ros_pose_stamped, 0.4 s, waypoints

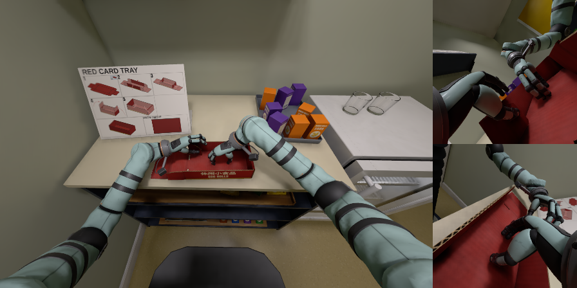R 466 -12 15, 0 1 -100, -1 100 1, 44, tips 13 11 104, 18 67 106, 3 68 105. L 508 71 58, 27 -74 -61, -22 58 -79, 40, tips 14 -13 105, 18 -65 105, 3 -65 105. Base. Head 1 42. Camera 145 1 505, 65 1 -76, 2 -100 0
right_pose: {position: {x: 0.4663, y: -0.0120, z: 0.0149}, orientation: {x: 0.007, y: -1.000, z: -0.003, w: 0.000}}
right_gripper: {position: 0.0441}
right_thumb: {thumb_x: 0.0126, thumb_y: 0.0108, thumb_z: 0.1043}
right_index: {index_x: 0.0177, index_y: 0.0675, index_z: 0.1055}
right_middle: {middle_x: 0.0034, middle_y: 0.0677, middle_z: 0.1052}
left_pose: {position: {x: 0.5078, y: 0.0705, z: 0.0584}, orientation: {x: -0.159, y: 0.884, z: -0.433, w: 0.076}}
left_gripper: {position: 0.0397}
left_thumb: {thumb_x: 0.0135, thumb_y: -0.0128, thumb_z: 0.1050}
left_index: {index_x: 0.0179, index_y: -0.0649, index_z: 0.1055}
left_middle: {middle_x: 0.0034, middle_y: -0.0653, middle_z: 0.1051}
base: {forward: 0.0000, left: 0.0000, turn_left: 0.000}
head: {pan: 0.016, tilt: 0.727}

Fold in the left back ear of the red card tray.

right_pose: {position: {x: 0.4661, y: -0.0125, z: 0.0063}, orientation: {x: 0.007, y: -1.000, z: 0.003, w: 0.001}}
right_thumb: {thumb_x: 0.0137, thumb_y: 0.0129, thumb_z: 0.1044}
right_index: {index_x: 0.0183, index_y: 0.0690, index_z: 0.1053}
right_middle: {middle_x: 0.0037, middle_y: 0.0700, middle_z: 0.1063}
left_pose: {position: {x: 0.5202, y: 0.0653, z: 0.0741}, orientation: {x: -0.160, y: 0.884, z: -0.433, w: 0.077}}
left_gripper: {position: 0.0385}
left_thumb: {thumb_x: 0.0133, thumb_y: -0.0135, thumb_z: 0.1051}
left_index: {index_x: 0.0179, index_y: -0.0651, index_z: 0.1055}
left_middle: {middle_x: 0.0035, middle_y: -0.0656, middle_z: 0.1056}
base: {forward: 0.0001, left: -0.0001, turn_left: 0.000}
